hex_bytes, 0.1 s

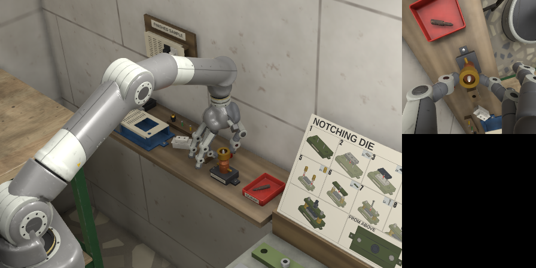R -11 1244 1667, 0 100 0, -93 0 -36, 35, tips 0 -30 175, 30 95 176, 0 28 177, -30 95 176. Base. Camera 1350, -4 58 82, 100 6 0

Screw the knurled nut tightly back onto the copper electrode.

80080080F800800800DF0800800800800800800800800800800800800800800800
